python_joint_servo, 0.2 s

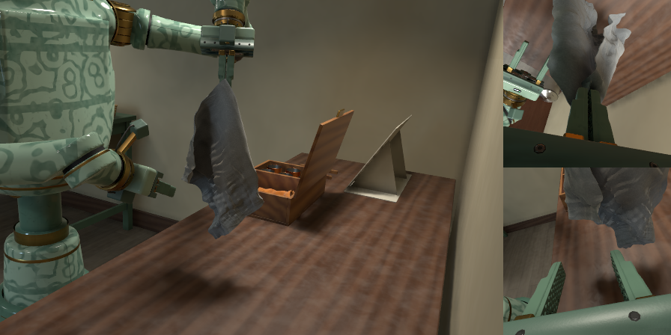R joints 37 39 -55 101 119 -60 -45, 391 -37 232, -5 89 -46, 100 3 -5, 54. L joints 80 40 -61 111 121 -109 40, 450 113 427, 20 -35 -92, 89 46 1, 2. Torso joints 481. Base. Camera 903 -681 516, -41 87 -28, 89 45 7
right.servo_j([0.638, 0.689, -0.962, 1.771, 2.075, -1.055, -0.778])
right.gripper.move(0.054)
left.servo_j([1.403, 0.699, -1.063, 1.942, 2.112, -1.904, 0.704])
left.gripper.move(0.002)
torso.move(0.481)
base.move(0.000, 0.000, 0.000)

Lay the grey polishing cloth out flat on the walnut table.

right.servo_j([0.638, 0.684, -0.967, 1.779, 2.060, -1.046, -0.769])
left.servo_j([1.385, 0.684, -1.037, 1.897, 2.160, -1.920, 0.547])
left.gripper.move(0.000)
